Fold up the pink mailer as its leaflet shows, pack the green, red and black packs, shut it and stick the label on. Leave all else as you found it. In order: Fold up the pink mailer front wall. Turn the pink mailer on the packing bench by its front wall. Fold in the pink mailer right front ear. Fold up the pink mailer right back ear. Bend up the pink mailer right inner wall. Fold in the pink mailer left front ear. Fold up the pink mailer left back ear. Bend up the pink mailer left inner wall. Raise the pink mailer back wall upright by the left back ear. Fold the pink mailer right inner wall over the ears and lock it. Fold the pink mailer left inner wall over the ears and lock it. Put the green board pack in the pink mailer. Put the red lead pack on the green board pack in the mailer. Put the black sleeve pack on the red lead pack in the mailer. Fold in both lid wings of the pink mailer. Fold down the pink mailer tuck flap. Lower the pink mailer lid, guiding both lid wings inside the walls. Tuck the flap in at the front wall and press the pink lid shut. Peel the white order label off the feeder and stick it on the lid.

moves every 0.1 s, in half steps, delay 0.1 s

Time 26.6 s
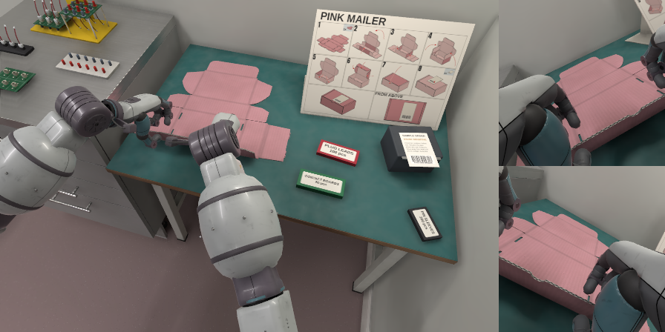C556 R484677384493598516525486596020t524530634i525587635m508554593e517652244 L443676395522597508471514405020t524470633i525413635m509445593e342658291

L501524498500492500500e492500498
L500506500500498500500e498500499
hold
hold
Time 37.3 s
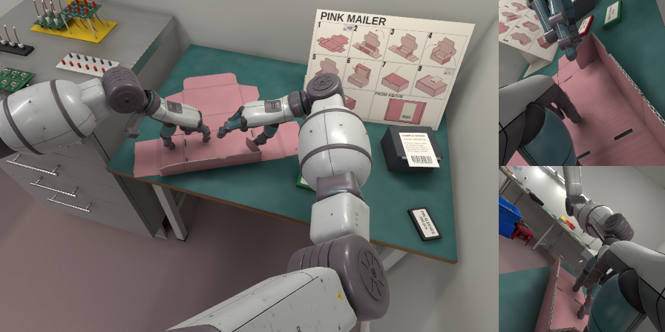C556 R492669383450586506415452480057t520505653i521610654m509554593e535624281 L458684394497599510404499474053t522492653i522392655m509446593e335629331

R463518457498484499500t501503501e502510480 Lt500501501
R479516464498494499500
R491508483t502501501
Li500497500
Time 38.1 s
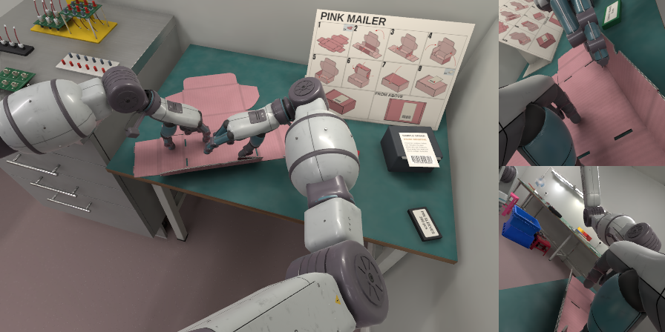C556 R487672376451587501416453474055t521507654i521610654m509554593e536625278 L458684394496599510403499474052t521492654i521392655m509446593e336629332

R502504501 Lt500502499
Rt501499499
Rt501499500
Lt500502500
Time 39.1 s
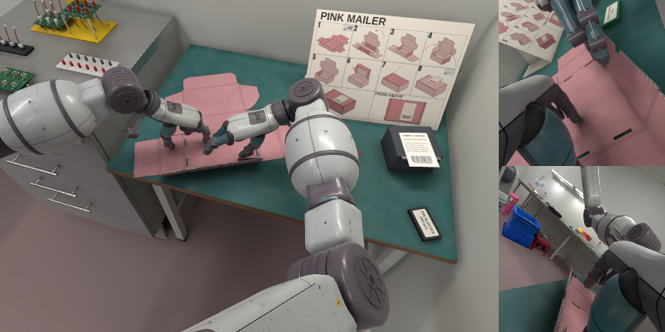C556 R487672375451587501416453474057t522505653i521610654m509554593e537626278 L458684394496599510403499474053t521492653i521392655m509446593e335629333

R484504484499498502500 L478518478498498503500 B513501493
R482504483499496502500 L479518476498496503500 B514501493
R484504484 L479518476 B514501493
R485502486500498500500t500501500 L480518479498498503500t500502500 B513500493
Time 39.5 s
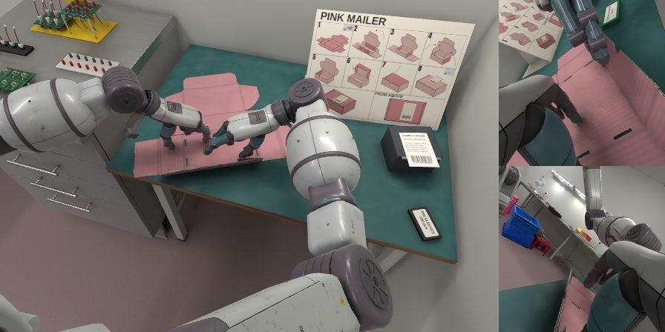C556 R487672375450587501416452474058t522504654i521610654m509554593e538628278 L458684394496599510403499474053t521492653i521392655m509446593e332631337

R488502488500498500500 L482518483498498503500 B511500494
R492502490 L488518486 B508500496
R497502493 B504501498
R498502499t500500499
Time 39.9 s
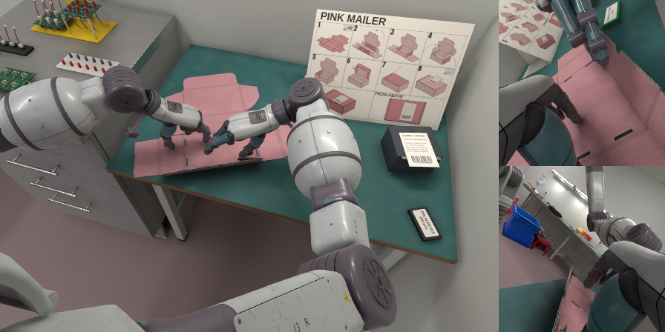C556 R487672376451587502416453474056t522505654i521610654m509554593e540628277 L458684394497599510403499475054t522493653i521392655m509446593e331631340

L497518498
hold
R502502501
Li502498501
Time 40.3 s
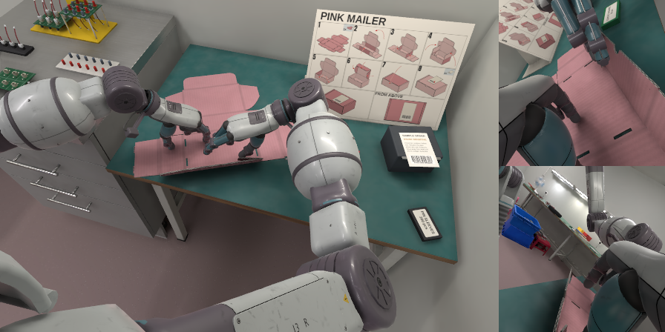C556 R487672375451587502416453474057t521505653i521610654m509554593e540628277 L458684394496599510403499475053t521492653i521391654m509446593e331631340

hold
hold
Lt500500501i501497500
Rt500500501 Lt501494500i501504500m500500499
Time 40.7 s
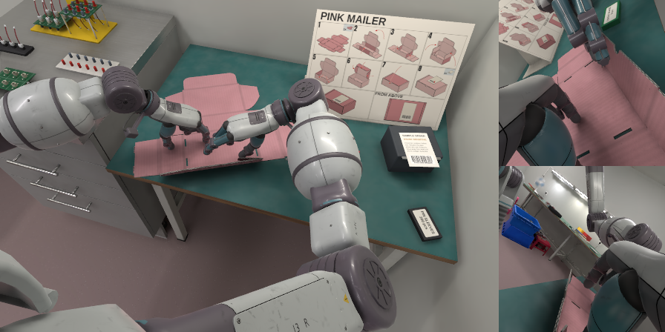C556 R487672375450587502416453474057t521505653i521610654m509554593e540628277 L458684394497599510403500475054t521493653i521391655m509446593e331631340

Lt501487500i501510500m500501496
R504502505t500504500i500498500 L501502503500500500500t501482499i502516500
R521496524499504502500t500507500i500494500 L501508503t501484500i502515500m500500496
R539492547499510502500t501508496i500491496 L499516502t501495500i501507500m500500496
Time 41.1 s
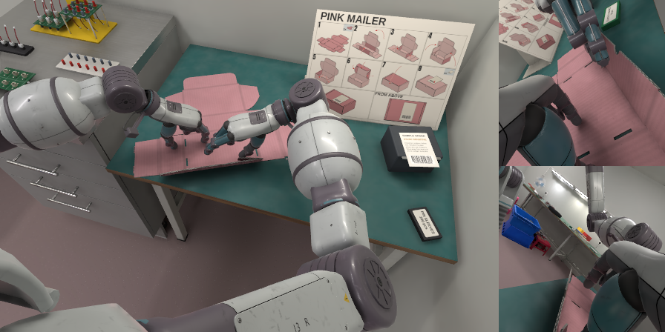C556 R488672377450587502416452475052t521509653i521608654m509554593e539628279 L458684394497599510403500475035t522480653i522402655m509446589e331632340

R553492552498520503500t501510489i501490490 L497520501t500503500i500499500m500500496
R557498546498528503500t502509486i501494492 Lt500506500i500495500m500500496
R551506551502520501500t500502496i501497492 Lt499507500i499494500m500500496
R543510565504504498500t500500497i501497494 Lt499508500i499492500m500499497
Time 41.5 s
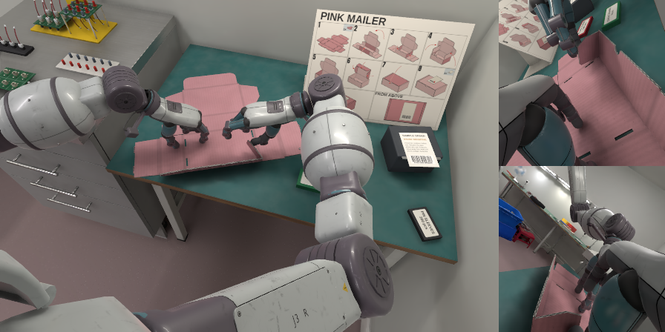C556 R499671388449586509414450488036t523520642i522598645m509554593e539626283 L458684394497599510403500475035t521480653i522403655m509446584e331631340

R533514585504494493500t501503494i501496493 L497518501t500509500m500499500
R530518595504490486500t500502495i501499497 Li500491500m500500503
R528524594502498478500t501501498i500501500 Lt501507501m500500504
R530526590504510470500e474446578 Lm500500504
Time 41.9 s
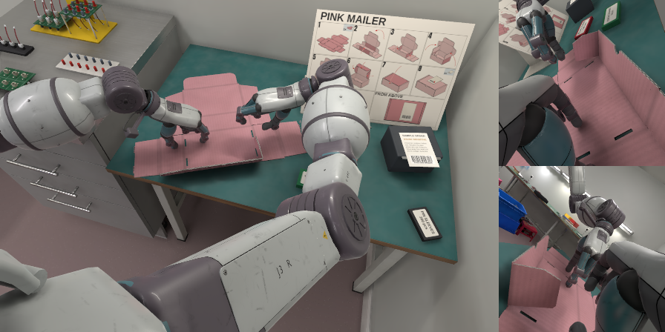C556 R506674406455589509411457483033t523521638i524595639m509554593e530616306 L458684395497599510403500475042t522484653i522398655m509446585e331631340

R531526581504518465500e485458552 Lt500507501i500495500m500500503
R528522575503518467500e486468538 Lm500500503
R517530557504516474500e485482528 Li500496500
R506540536503510483500 L496518500m500500502
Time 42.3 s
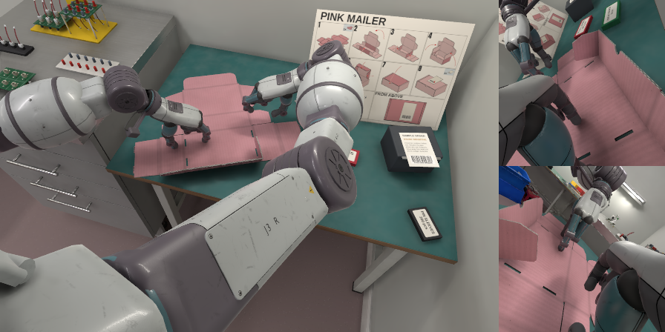C556 R512680421475596515403476493034t524521639i523596640m509554593e526609316 L459684394496599510403499475044t521485653i521396655m509446589e332631340

R501540517
R495538504 Lt500506500
R497524501 Lm500500501
hold
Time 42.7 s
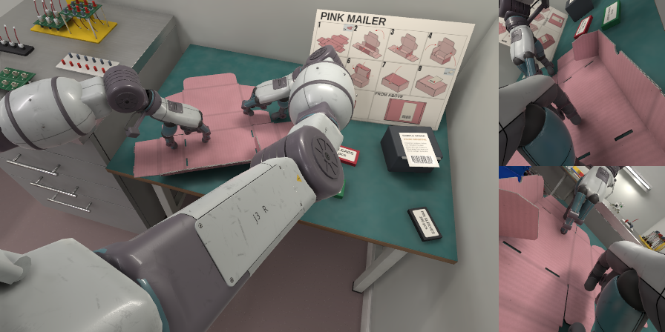C556 R512686423478596516402479495034t524521639i523596640m509554593e522609319 L459684394496599510403499475045t521486654i521395655m509446590e331631340

R501504503
hold
Rt499500500
hold
R499508502
R499510502t500499500
R499510502500500500500t500499500
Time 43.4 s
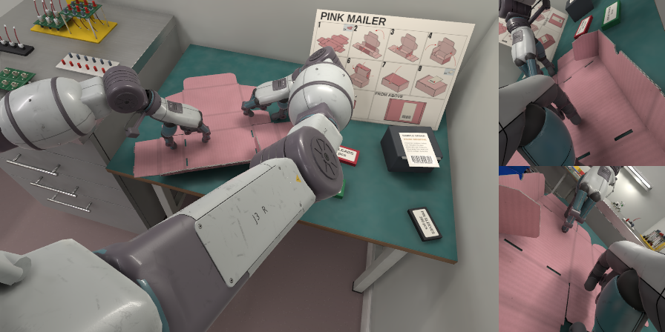C556 R512687423479596516402480495033t523522638i523596640m509554593e522609319 L458684394496599510403499475047t521488653i521395655m509446591e331631340

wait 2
Rt500498501
hold
R493508500
R487510499t501498502
R482512499
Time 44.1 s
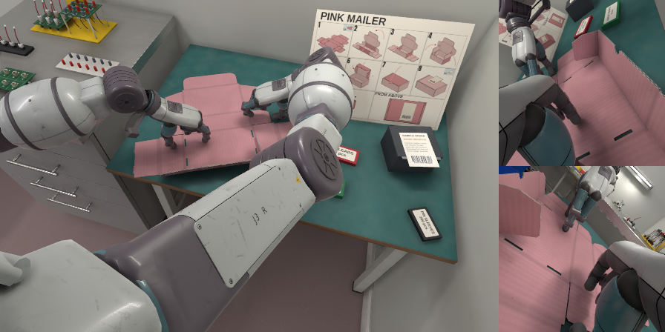C556 R511687423480597516402480495034t523521637i523596640m509554593e523610318 L458684394496599510403499475047t521488653i521395655m509446591e331631340

R480512498
R487506499
R490500501t502501501
R492488502
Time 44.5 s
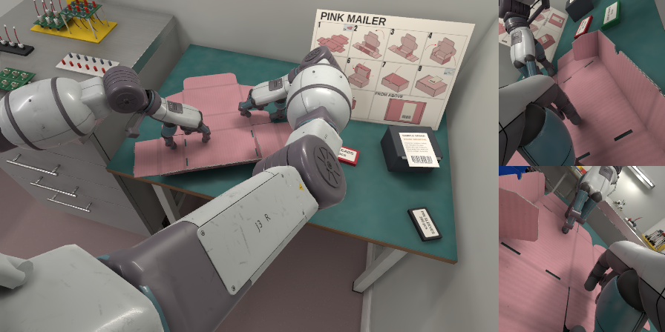C556 R510686422480597516402481495037t522518639i523596640m509554593e524611316 L459684394496599510403499475048t521489653i521395655m509446591e331631340

R492476502499500509500t503503500
R488464500501500514500t503505499
R480458498499498518500t503505498
R471458494499498521500t503506497
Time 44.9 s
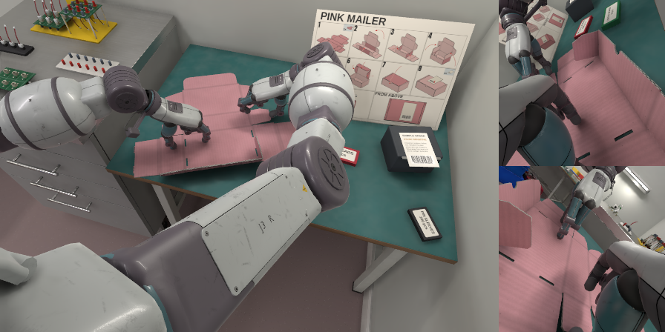C556 R509680422475595517403476494038t522516641i523596640m509554593e525610315 L459684394497599510403499475048t521489653i521395655m509446591e331631340

R459462494498496522500t503507497
R448476490499498518500t503507497
R442486491t502504498
R438504491e501530475
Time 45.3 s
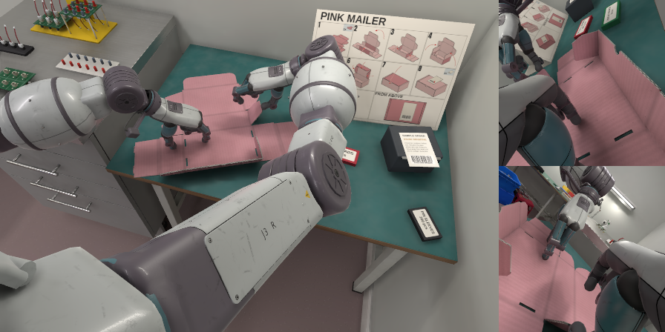C556 R501671420464592516407465492031t524524637i523596640m509554593e526614312 L458684394496599510403499475048t521489653i521395655m509446591e331631340

R438510491500500504500e498526480
R442522491t500499500e490526485
R450538491500500504500e483528490
R462550494499500506500t499498501
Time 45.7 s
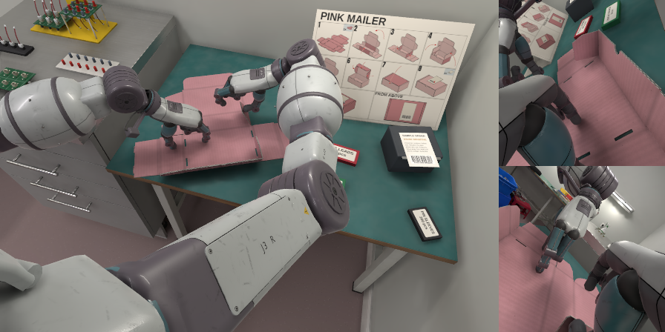C556 R488674418463592516407464492031t525524637i523596640m509554593e524619308 L458684394496599510403499475048t521489653i521395655m509446591e331631340

R473556495499498506500
R484542500t499498501
R495518501501500503500t499498501
Rt498498501
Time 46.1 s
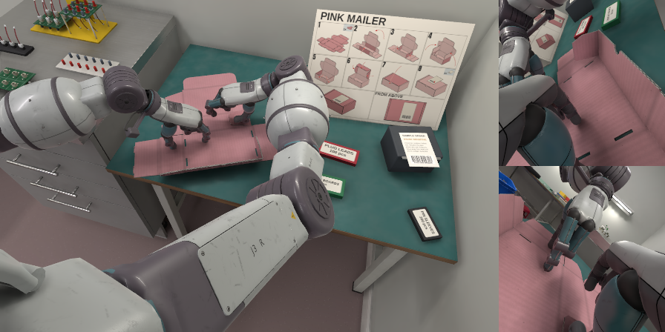C556 R483683417460590515408461492032t524522637i523596640m509554593e520622309 L458684394496599510403499475048t521489653i521395655m509446591e331631340

hold
R503502502
R513478505499500497500
R525452508500502493500t500498501
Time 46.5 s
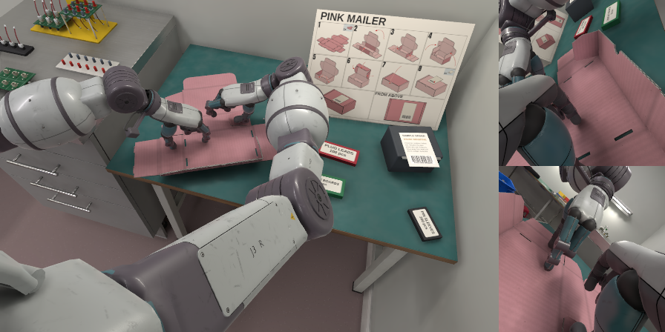C556 R483682417460590515409460492034t523521638i523596640m509554593e521622309 L458684394496599510403499475048t521489653i521395655m509446591e331631340

R549442511500502493500
R569456509499500495500t501500500
R583474501499500495500
R593488488501500491500
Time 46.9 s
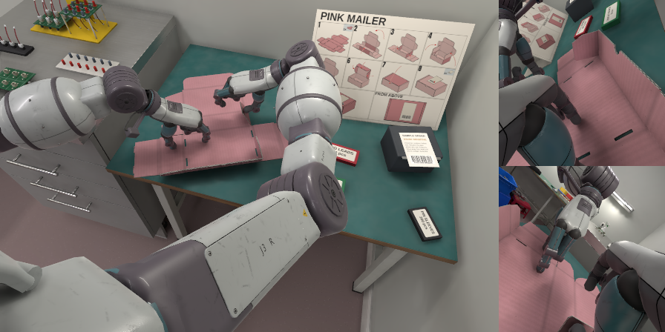C556 R495671419464592515407465493035t523520639i523596640m509554593e527615309 L458684394496599510403499475048t521489653i521395655m509446591e331631340

R597502467500500488500e550482471
R594512452500500488500e553490457
R591520445500498488500e549494453
R590526447500498488500
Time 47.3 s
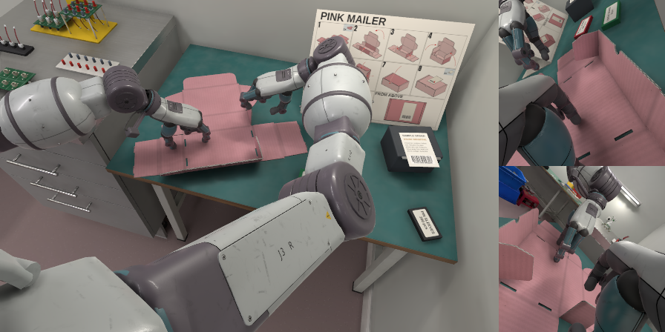C556 R515672411472595516404473492034t524520639i523596640m509554593e537613301 L458684394496599510403499475048t521489653i521395655m509446591e331631340

R593532465499500490500
R594542484498500492500
R569548494500500493500
R537550501
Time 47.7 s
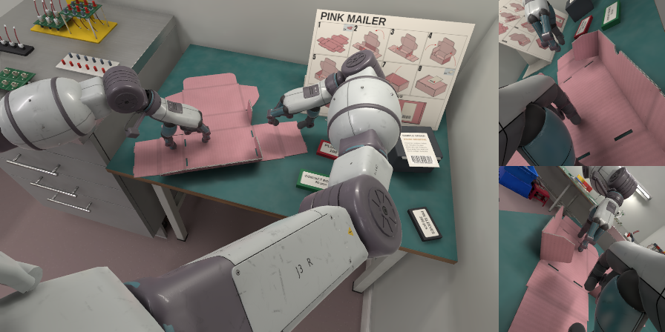C556 R534679404478596516403479492034t524520639i523596640m509554593e540610301 L458684394496599510403499475048t521489653i521395655m509446591e331631340

R512548500
R499540502
R496524502
hold
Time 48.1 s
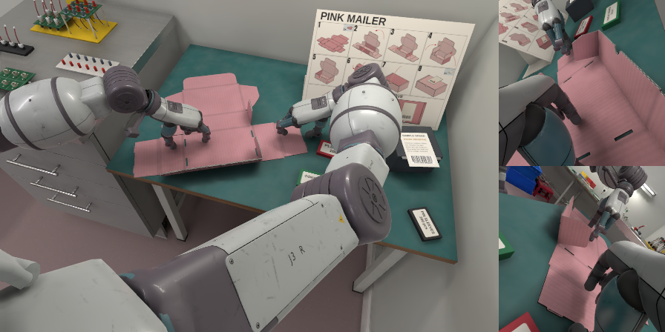C556 R537687404479596516402480492033t524521638i523596640m509554593e537611303 L458684394496599510403499475048t521489653i521395655m509446591e331631340

R497510501
hold
R496510502
R490510501
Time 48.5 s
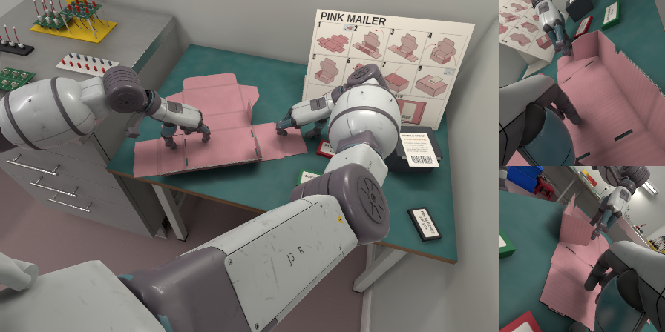C556 R537687404480597516402481492033t523521638i523596640m509554593e537611303 L458684394496599510403499475048t521489653i521395655m509446591e331631340

R480510498499500502500
R476510497
R476510497
R484504500t501499502
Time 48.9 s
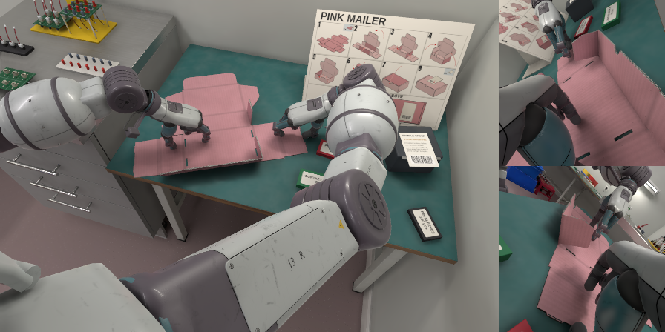C556 R534687403481597516402482492034t522520638i523596640m509554593e538613300 L458684394496599510403499475048t521489653i521395655m509446591e331631340

R488496500
R492486502499500506500
R492478502499500509500t502503500e507492500
R487466502500498512500t502505499
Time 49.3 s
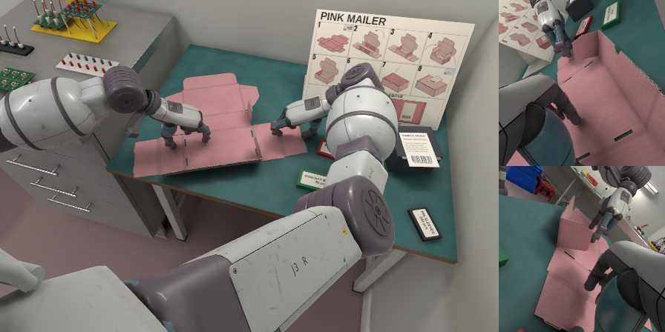C556 R533685403479597516402480492038t523517640i523596640m509554593e539613299 L458684394497599510403499475048t521489653i521395655m509446591e331631340

R480460498500496516500t502506498
R472458497498496520500
R461462495498498520500t501507496
R452472495499498518500t501508496
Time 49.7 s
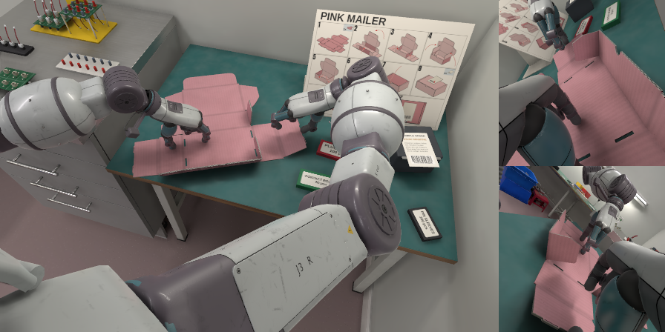C556 R530676402469594515405471490037t524517641i523596640m509554593e541611299 L458684394497599510403499475050t521491653i521396655m509446591e331631340

R444486492499498513500
R446500493t500504498
R451514496t501500500
R478526506t500499501
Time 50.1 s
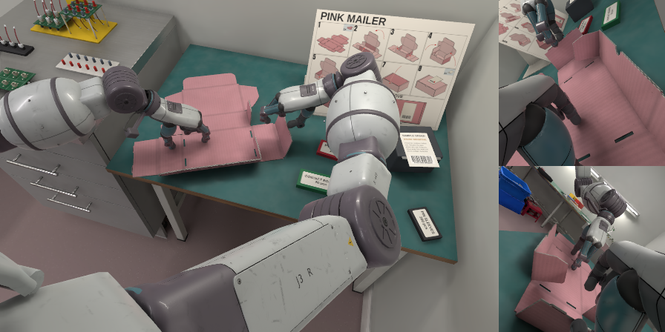C556 R520672400464592514407466489030t524525636i523596640m509554593e540616295 L458684394497599510403499475049t520490653i521395655m509446591e331631340

R506538513t500499501
R518548517
R513548517t499500501
R493526512t499499501
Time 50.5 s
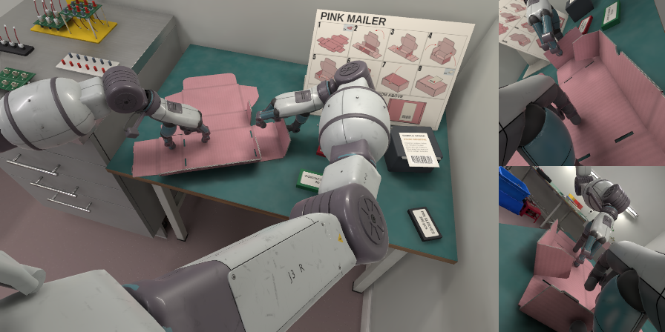C556 R520679402463592514407464489032t524523637i523596640m509554593e535616301 L458684394497599510403499475050t520491653i521395655m509446591e331631340

R473498507499500497500t499499501
R461478502501502491500e518508469
R459470499500502484500t500501501e528506461
R454472496500502481500
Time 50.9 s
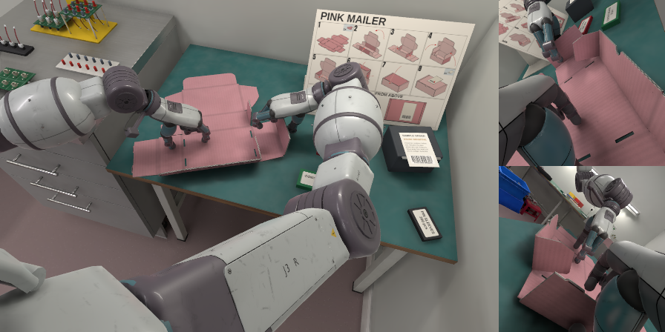C556 R516678403467593515406468490036t524519638i523596640m509555593e538617296 L458684394497599510403499475050t521491653i521396655m509446591e331631340

R448478494501504479500
R439486494501504479500t500505499
R434494493500504484500t501507498m500499500
R448504494500502493500t501510497
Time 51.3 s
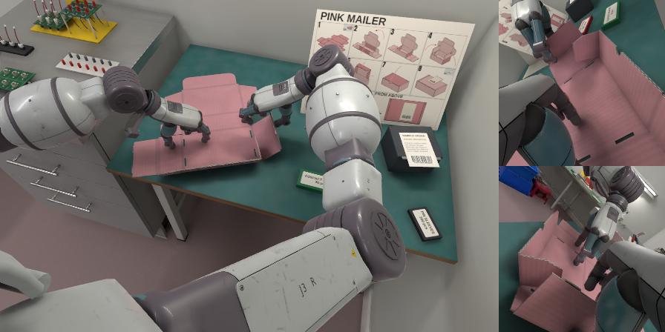C556 R509671402485597517401486492040t522514641i523596640m508555593e543616290 L458684394497599510403500475050t520492653i521396655m509446591e331631340

Rt502511496
Rt503512496
Rt504511496m500498501
R484530504t504510496
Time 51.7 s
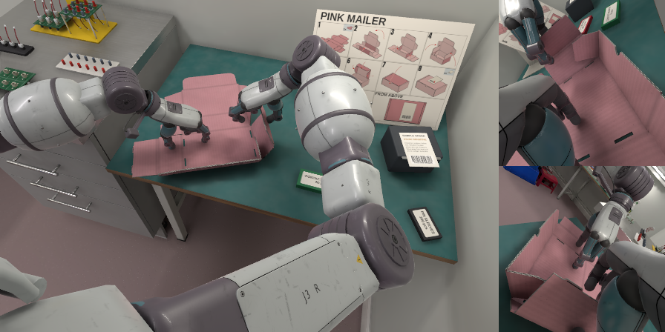C556 R505669401490598518401491493036t521520638i523596640m509556591e544616289 L458684394497599510403499475050t519491653i521395654m509446591e331631340

Rm500498502
Rt504505499m500498506
Rm500497507
Rm500497509
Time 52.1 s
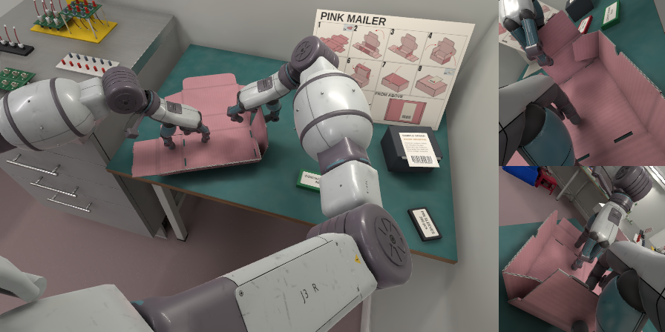C556 R504669401489598518401490493032t523523636i523596640m509555586e543617289 L458684394497599510403499475050t519490653i521395654m509446591e331631340

Rt503504501
Rt503504502m500497510
Rm499498510
Rm499499510
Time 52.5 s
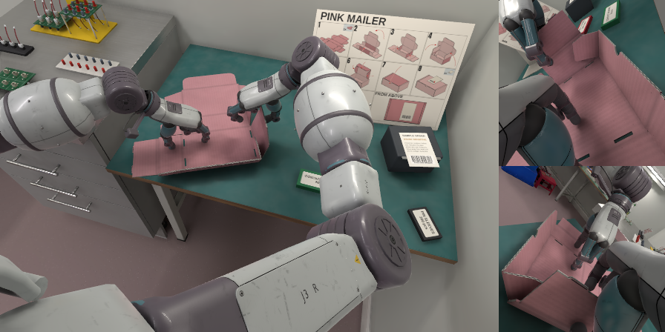C556 R504669401488598518401490493034t523520637i523596640m509553588e543617289 L458684394497599510403499475050t520491653i521395654m509446591e331631340

Rm499500510
Rm500500511
Rt504508500m500500512
Rm500501512
